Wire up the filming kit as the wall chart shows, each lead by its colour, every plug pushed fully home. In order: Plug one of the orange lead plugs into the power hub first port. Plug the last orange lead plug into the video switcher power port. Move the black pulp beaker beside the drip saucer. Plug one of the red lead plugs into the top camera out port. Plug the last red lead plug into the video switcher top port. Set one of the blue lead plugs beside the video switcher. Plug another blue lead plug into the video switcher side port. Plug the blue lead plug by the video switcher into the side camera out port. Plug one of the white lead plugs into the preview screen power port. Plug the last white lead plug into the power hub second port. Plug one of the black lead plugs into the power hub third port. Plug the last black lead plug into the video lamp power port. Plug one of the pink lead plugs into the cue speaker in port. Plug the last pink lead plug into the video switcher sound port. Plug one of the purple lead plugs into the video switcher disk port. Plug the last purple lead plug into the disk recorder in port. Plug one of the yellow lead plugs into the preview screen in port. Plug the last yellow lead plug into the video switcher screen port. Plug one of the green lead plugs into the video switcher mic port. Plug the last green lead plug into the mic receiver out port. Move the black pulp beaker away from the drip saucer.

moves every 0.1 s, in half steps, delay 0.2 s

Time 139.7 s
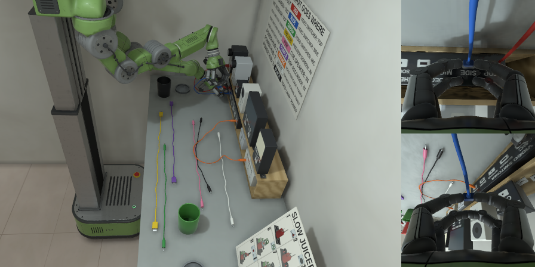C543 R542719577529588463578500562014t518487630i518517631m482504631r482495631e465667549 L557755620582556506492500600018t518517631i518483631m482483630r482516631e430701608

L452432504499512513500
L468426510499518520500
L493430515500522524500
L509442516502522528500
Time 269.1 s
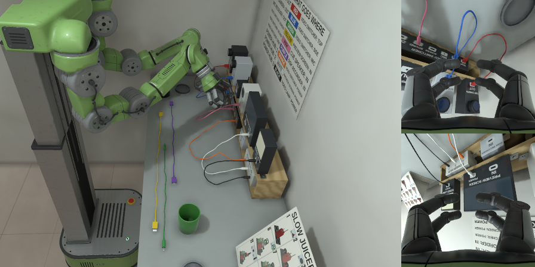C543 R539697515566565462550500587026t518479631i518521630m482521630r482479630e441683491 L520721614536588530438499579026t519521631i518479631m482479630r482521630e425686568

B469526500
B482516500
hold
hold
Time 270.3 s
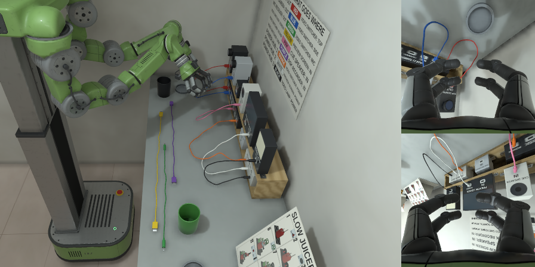C543 R520696530567564462549500587026t518479631i518521630m482521630r482479630e428683501 L502721628537588529438500579026t519521631i518479631m482479630r482521630e412686578

R495506489501504502500 L497502492500496500500
R486512480502508503500 L489504488500492500500
R478526461505516507500 L483510478500484500500
R474538445506524508500 L479518469500476500500
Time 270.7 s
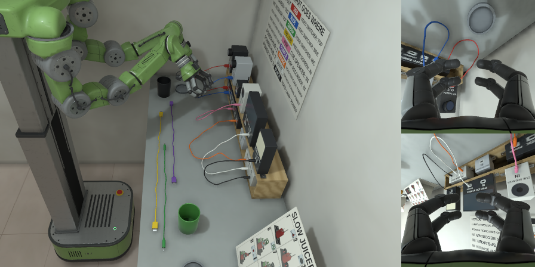C543 R521698528565565461551500586026t518479631i518521630m482521630r482479630e428683501 L503722626536588530437500578026t519521631i518479631m482479630r482521630e411686577

R471550430507530510500 L478524457498470501500
R470554424510534510500 L477526453498466501500
R470556424511534512500 L477528453498466501500
R468556425512534511500 L476528451498466501500
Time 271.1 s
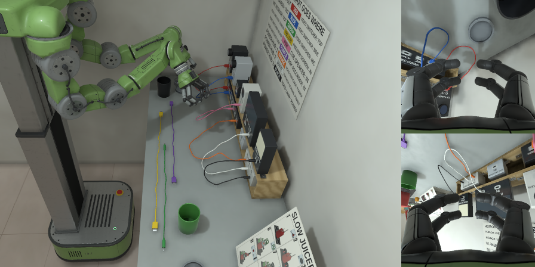C543 R516705518556570455563500577026t518479631i518521630m482521630r482479630e427685497 L499725621531589534426500567026t519521631i518479631m482479630r482521630e409687574

R465556424512534511500 L474528452498464501500
R465558424512534511500 L473528453498464501500
R465556424513534508500 L473528453498466501500
R465556424513534508500 L476528451498466501500
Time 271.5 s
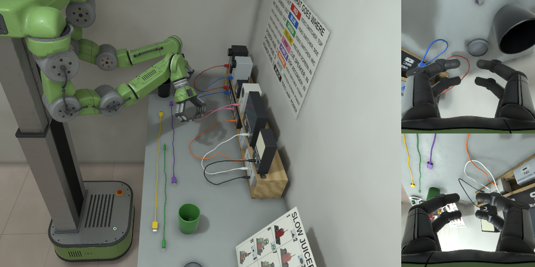C543 R509718502538578450580499559026t518479631i518521630m482521630r482479630e424688489 L494732611521589540411500546026t519521631i518479631m482479630r482521630e406688571

R465556424513534508500 L475528449498466501500
R465556427513534505500 L474528452498466501500
R466556429515532504500 L474528455497466499500
R467552433512530504500 L475526456497468499500
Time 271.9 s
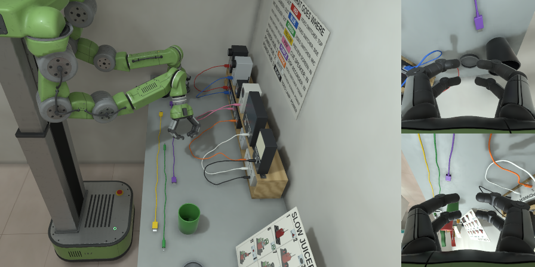C543 R502730486520584450593500538026t518479631i518521630m482521630r482479630e421690482 L489738601510590543402500522026t519521631i518479631m482479630r482521630e405688568

R471544443511526502500 L480520463497474502500
R476534454508522502500 L485516471498478501500
R484522470506514501500 L491510480497486499500
R490514482504508502500 L492506488497492499500
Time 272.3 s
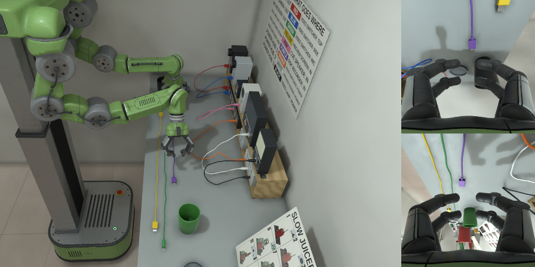C543 R495742472508589456599500516026t518479631i518521630m482521630r482479630e417692476 L483743592500590543400500499026t519521631i518479631m482479630r482521630e406687567

R494506492503504501500 L494502495
L496500498500498500500
hold
hold
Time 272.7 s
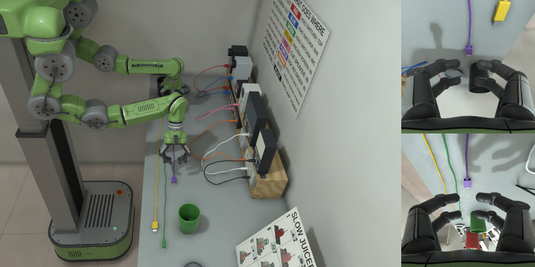C543 R492746467503591458600500509026t518479631i518521630m482521630r482479630e415693474 L482745589497591542400500492026t519521631i518479631m482479630r482521630e407686566

hold
hold
hold
L497500499
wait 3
L497502502504500499500
L497506507510500500500
L498516511518500502500
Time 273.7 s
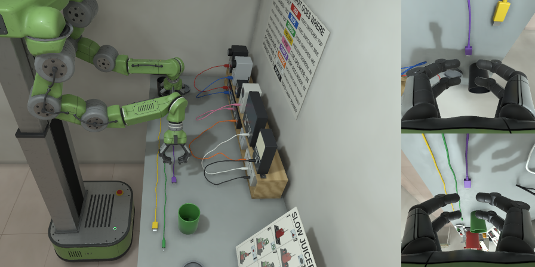C543 R492746467504591458600500509026t518479631i518521630m482521630r482479630e416693474 L482745589496591542400500491026t519521631i518479631m482479630r482521630e407686566

L496524515526500502500
L495532518531502503500
L494538519534502504500
L495542518536500502500
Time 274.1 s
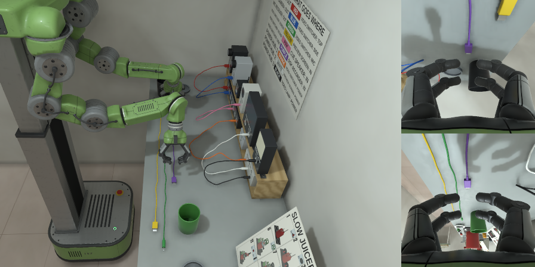C543 R492745467504591458600500509026t518479631i518521630m482521630r482479630e416693474 L482749592495585553400500491026t519521631i518479631m482479630r482521630e408688565

L497546517534500501500
L498544511527502501500
L497542507520502501500t500497500i500503500m500503500r500497500
L498532504512502499500t500494500i500505500m500505500r500495500
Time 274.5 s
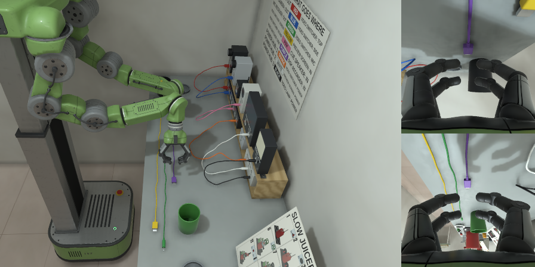C543 R492745467504591458600500509026t518479631i518521630m482521630r482479630e415693474 L481757596493569572400500491026t519521631i518479631m482479630r482521630e412693563

L497518502506502498500i500505500
L497508499i500505500m500505500r500495500
L497502499500500500500t500502500i500500499m500505500r500495500
Li500500499m500505500r500495500
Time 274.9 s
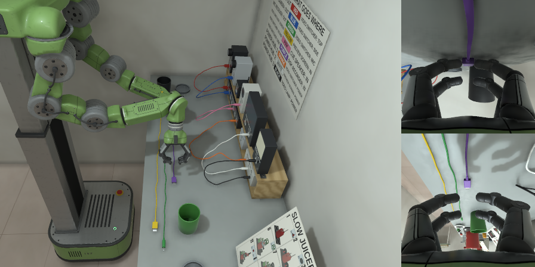C543 R492746467504591458600500509026t518479631i518521630m482521630r482479630e415693474 L481764598494560580400500492017t519516631i518483631m482484630r482516630e415696562

Lm500505500r500495500
Lm500505500r500495500
Lm500505500r500495500
Lm500505500r500495500
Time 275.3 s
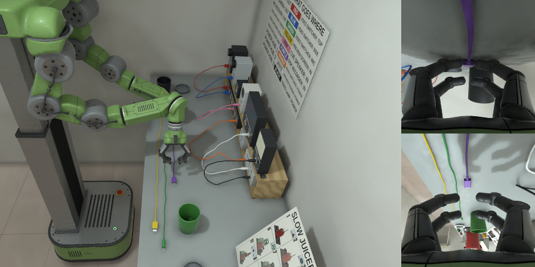C543 R492746467504591458600500509026t518479631i518521630m482521630r482479630e415693474 L481764598494560579400500492019t519518631i518483630m482489630r482511630e415696562

Lt500498500m500501500r500499500
Lt500493498i500508497m500507496r500493496
Lt500490495i500513494m500511492r500489492
hold
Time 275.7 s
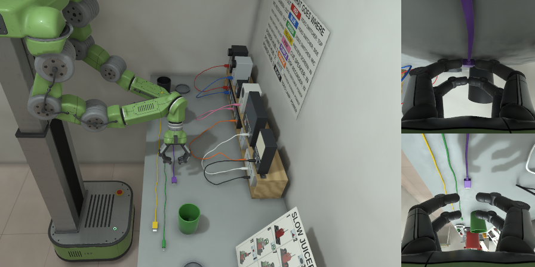C543 R492746467504591458600500509026t518479631i518521630m482521630r482479630e415693474 L481764598494561579400500492019t519518631i518483630m482493631r482507631e415696562

Lt500491496i500513494m500511493r500489493
hold
hold
L498488497
L498474494497500499500
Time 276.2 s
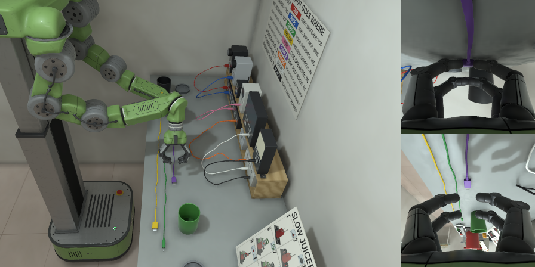C543 R492746467504591458600500509026t518479631i518521630m482521630r482479630e415693474 L481764598494561579400500492014t519515630i518484630m482494630r482506630e415696562

L501460487489500498500
L499454481483500497500
L499470481482500498500t500491495i500515492m500512492r500488492
L498492487480498499500t500490494i500517491m500515491r500485491
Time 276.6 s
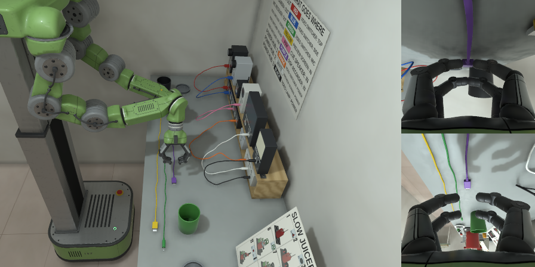C543 R492746467504591458600500509026t518479631i518521630m482521630r482479630e415693474 L481758596495565576400500493014t519514630i518484630m482494630r482506630e412694562

L500504493486498500500i500516492m500514492r500486492
L501504497492500498500t500492496i500513494m500511494r500489494
L499504498496500501500m500511493r500489493
hold
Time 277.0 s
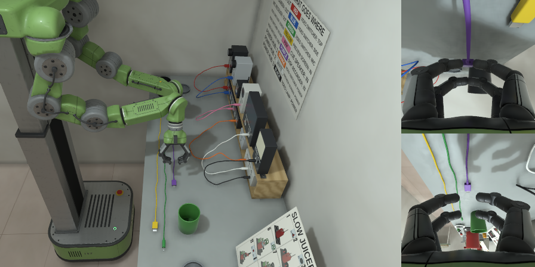C543 R492745467504591458600500509026t518479631i518521630m482521630r482479630e416693474 L481757593495573568400500492014t519514630i518484630m482494630r482506630e411693563

hold
hold
hold
hold
hold
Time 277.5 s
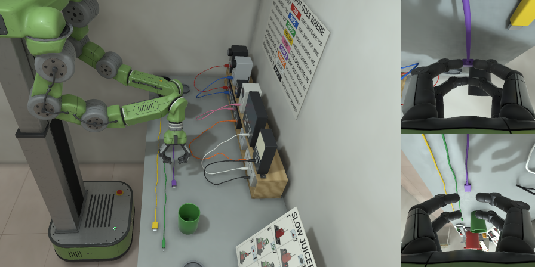C543 R492745467504591458600500509026t518479631i518521630m482521630r482479630e415693474 L481757593494574567400500492014t519515630i518484630m482494630r482506630e411693563

R498502497494500499500
R499506491490500500500
R499514484482500498500
R500524478474500498500
R498534472469498497500
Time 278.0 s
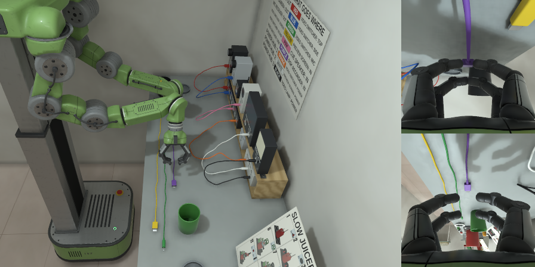C543 R492746467504589455600500509026t518479631i518521630m482521630r482479630e416694474 L481757593494574567400500492014t519515630i518484630m482494630r482506630e411693563

R500538471465498495500
R498542472463498496500
R499544477466498496500
R499544481472498495500
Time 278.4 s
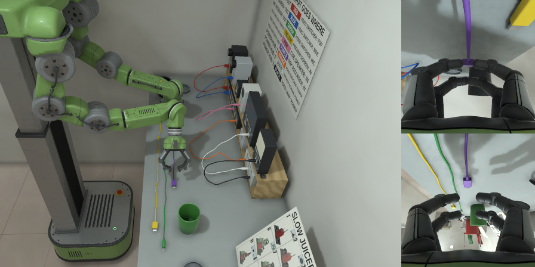C543 R493754460506575434600500509026t518479631i518521630m482521630r482479630e417698476 L481757593495574567400500492014t519515630i518484630m482494630r482506630e411693563

R498540487478498496500t500504500i500498500m500497500r500502500
R498532494486498497500t500507500i500495500m500495500r500505500
R498520497494498499500
R497510499i500495500m500495500r500505500
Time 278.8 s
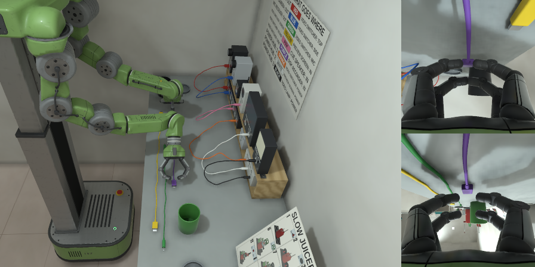C543 R493761456507562422600500510025t518480631i518520630m482521630r482480630e419701478 L481757593495574567400500492014t519515630i518484630m482494630r482506630e411693563

Rt501497500i500501500m500495500r500505500
Ri500501500m500495500r500505500
Rm500495500r500505500
Rt500499500m500495500r500505500
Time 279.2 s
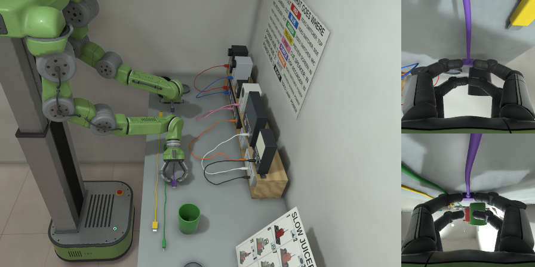C543 R493764456508560421599500510018t518484631i518517631m482514630r482486630e420701479 L481757593495574567400500492014t519515630i518484630m482494630r482506630e411693563

Rm500495500r500505500 Li501514493
R497500499m500495500r500505500
Rm500495500r500505500
Rm500495500r500505500
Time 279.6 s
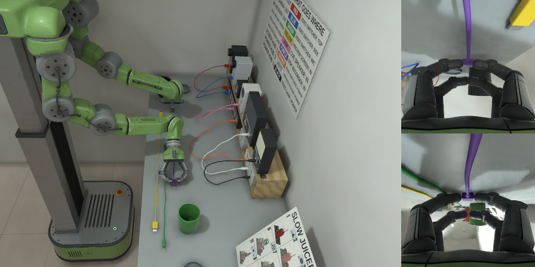C543 R493764456508560421599500511020t519482630i518518631m482508631r482492630e420702478 L481757593494574567400500492014t519515630i518484630m482494630r482506630e411693563

Rm500494499r500506499
Rt500502500m500496499r500504499
R497498499t500509497i500490495m500489492r500511492
Rt500515493i500480489m500480484r500520484
Rt500516491i500477486m500477481r500523481
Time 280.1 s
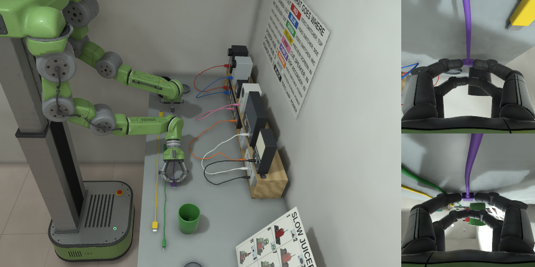C543 R493764456508560421599500511019t519483630i518518630m482506632r482494632e420702478 L481757593494574567400500492014t519515630i518484630m482494630r482506630e411693563

Rt500511494i500483491m500481487r500519487
Rt500508496i500487494m500486491r500514491
hold
Rm500485491
R498488501 L502492496500504500500
R501474504502498499500 L506484491499508498500
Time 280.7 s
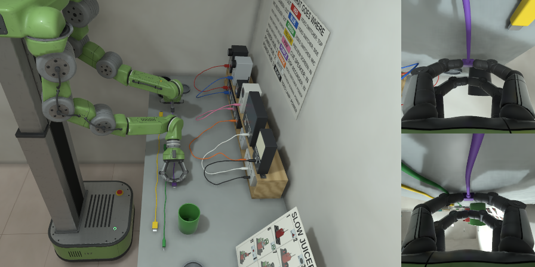C543 R493764456508560421599500511014t519486630i518517630m482506631r482495631e420702478 L481757593494574567400500492014t519515630i518484630m482494630r482506630e411693563

R506452505504494499500 L512470482499516498500
R512432507506488501500 L518456473500524500500
R521414505508482502500 L523444467500530500500
R525408505508478502500t500510495i500484493m500483489r500517489 L526440463500532500500
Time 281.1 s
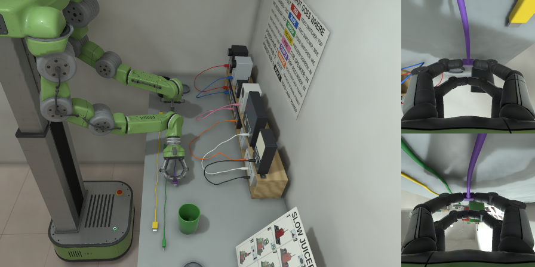C543 R494759456510561422599500513014t519486630i518517630m482505631r482494631e418701478 L483754591499574567400500498014t519515631i518484630m482494630r482506630e409692563

R528406502509476503500t500509495i500486493m500484489r500516489 L527440462498534501500
R533404502509472503500t499510495i500484492m500483489r500517489 L529438461498534501500
R536404502509470503500t499509495i500486493m500484490r500516490 L529438461497534499500
R536408502509470503500t500508496m500485491r500515491 L529440461499534498500i501514493
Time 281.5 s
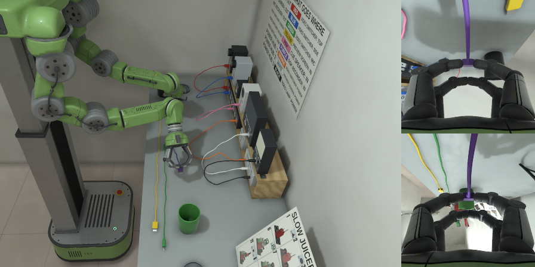C543 R499740458521567429596500528014t519486630i518517630m482505632r482495631e414697476 L489742583514575565402500521014t519515631i518484630m482494630r482506630e406690562

R536412502508472504500t500510495i500484492m500483489r500517489 L529438461500534500500i501514493
R534416501508472504500t500512493i500482490m500481486r500519486 L526438460500534500500i501514493
R530428501508476504500t500513492i500480488m500478484r500522484e523486499 L526438460498534501500i501515492m500512492r500488492
R523442501505480504500t500515491i500477486m500476482r500524482 L529440461498534501500i501514493m500511493r500489493
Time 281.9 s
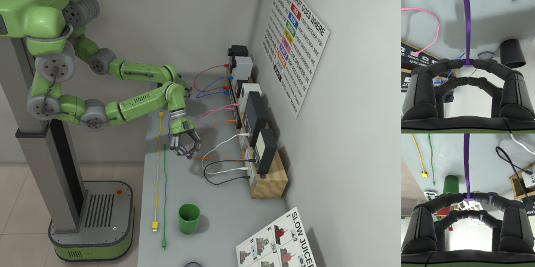C543 R508721459533572440588500548014t518486630i518516630m482505632r482495632e415693475 L496729575530575559411500545014t519515631i518484630m482494630r482506630e404687562

R514460500502486503500t500514491i500478486m500477482r500523482 L527440462498534501500t499490495i501516491m500514491r500487491
R507476500501492502500t500510494i500484491m500482488r500518488 L524444464500532500500t499491496i501515492m500513492r500488492
R500490500t501508496i500487494m500486491r500514491 L519452470500526500500t500492496i501514493m500511493r500489493
R498494501 L515462475500520500500i501514493
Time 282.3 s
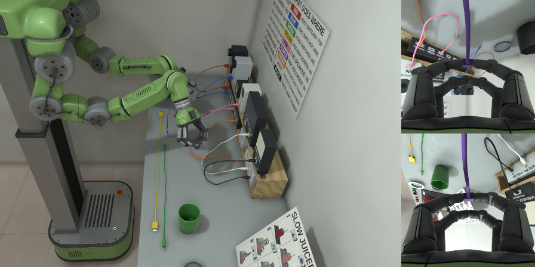C543 R513709459540576448579500561014t518486630i518517630m482505631r482495631e419690475 L503716566543576549425500566014t519515631i518484630m482494630r482506630e405685561

L510474483498514501500i501514493
L506484491497508499500i501514493
L501492497499504498500i501514493
Li501514493e512528497
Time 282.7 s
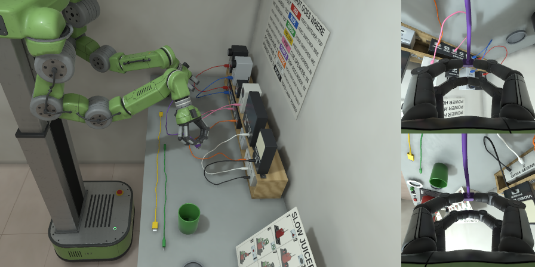C543 R514707459540576449578500562014t519486631i518517631m482505632r482495631e420689475 L507708560550576541436500577014t519515631i518484630m482494630r482506630e407683560

Li501514493
Li501514493
Li501514493e512520497
Li501514493e512520497
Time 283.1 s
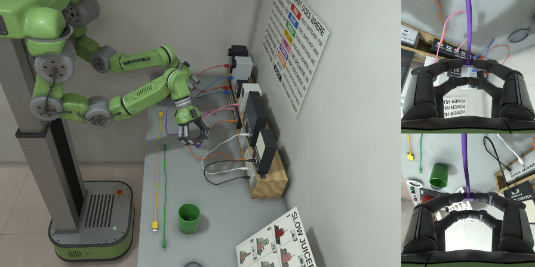C543 R514707459540576449578500562014t519486631i518517631m482505632r482495631e419689475 L507708560551576540438500578014t519515631i518484630m482494630r482506630e407684560

Li501514493
R497500502 Li501514493e511514498
Li501514493e511514498
Li501514493e511516498
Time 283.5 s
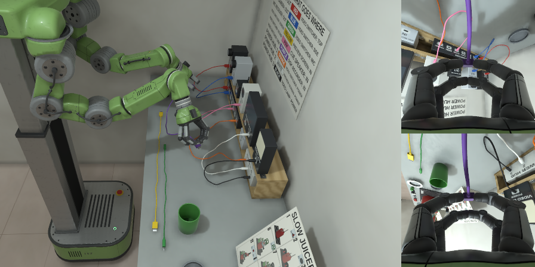C543 R514707459540576449578500562014t519486631i518517631m482505632r482495631e419689475 L507707560551576540438501578014t519515631i518484630m482494630r482506630e407684560

Li501514493e511516498
Li501514493e511516498
Li502514493e511516498
Li502514493e511516498
Li502514493 B503502500
Li502514493 B512506500
Li502514493 B525512500
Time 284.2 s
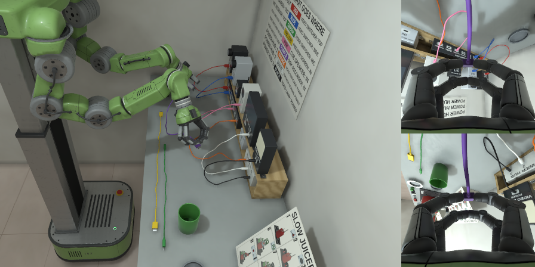C543 R514708459540576449578500562014t519486631i518517631m482505632r482495631e419689475 L507707560551576540438500578014t519515631i518484630m482494630r482506630e407684560

Li502514493 B537518500
Li502514493 B544522500
Li502514493 B547523500
Li502514493 B545522499
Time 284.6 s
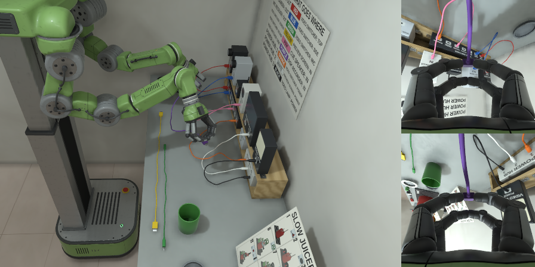C543 R523707465540576449578500562014t519486631i518517631m482505632r482495631e428689480 L517707565551576540438501578014t519515631i518484630m482494630r482506630e416684565

Li502514493 B539519499
Li502514493 B527514500
Li502514493 B514507500
Li502514493
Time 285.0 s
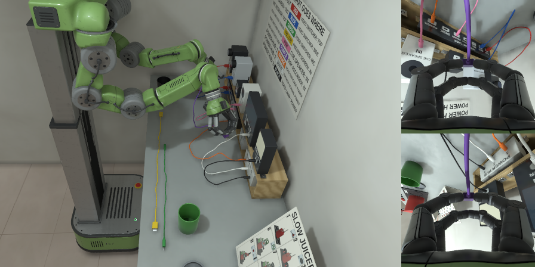C543 R544708477539576448579501562014t519486631i518517631m482505632r482495631e446689490 L537708577550577540438500578014t519515631i518484630m482494630r482506630e434684576

Li502514493
Li502514493
Li502514493
Li502514493
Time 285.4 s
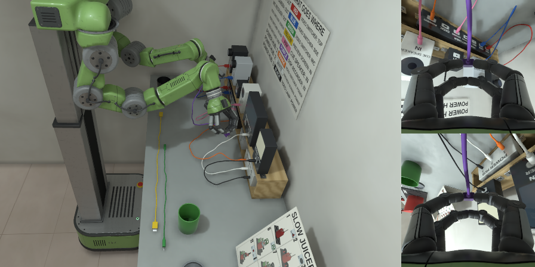C543 R543707477540576449579500562014t519486631i518517631m482505632r482495631e449690492 L536707577551576540438501578014t519515631i518484630m482494630r482506630e436684578

Li502514493
Li502514493
Li502514493
Li502514493
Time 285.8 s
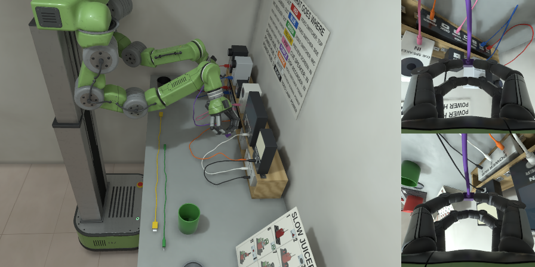C543 R545708477540576449579501562014t519486631i518517631m482505632r482495631e450689492 L538708578551576540438500578014t519515631i518484630m482494630r482506630e437684578

Li502514493
Li502514493
Li502514493
Li502514493
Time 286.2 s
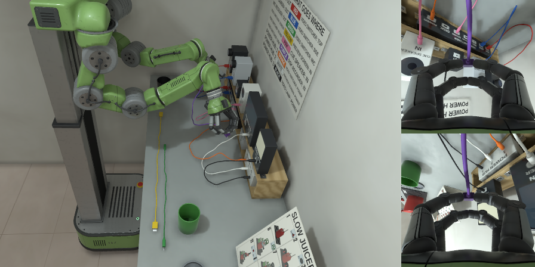C543 R543707477540576449579500562014t519486631i518517631m482505632r482495631e449689492 L537707577551576540438501578014t519515631i518484630m482494630r482506630e437684578

Li502514493
Li502514493
Li502514493
Li502514493
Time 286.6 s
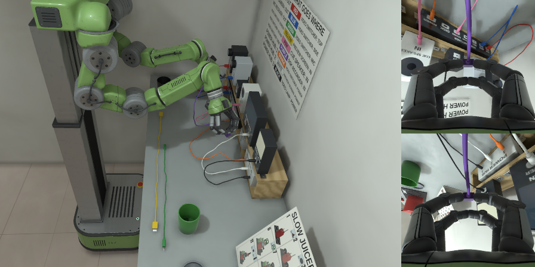C543 R544708477540576449579500562014t519486631i518517631m482505632r482495631e450689492 L538708577551576540438500578014t519515631i518484630m482494630r482506630e437684578

Li502514493
Li502514493
L498500501i502514493
R500498510499498498500 L498506504498502501500i502514493
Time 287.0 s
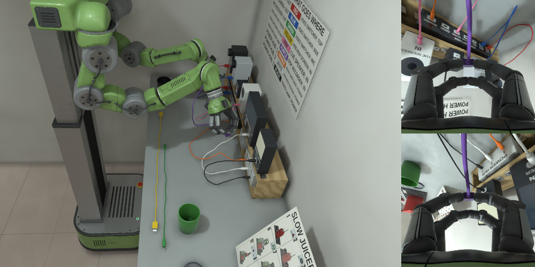C543 R544708477540576449579500562014t519486631i518517631m482505632r482495631e449689492 L537707577551576540438500578014t519515631i518484630m482494630r482506630e437684578

R500496522498496497500 L498518508498506501500i502514493
R502498542494492495500 L499540516498514504500i502514493
R505502564491486494500 L501560523498520504500i502514493
R504514580492478491500 L509580523497524502500i502514493
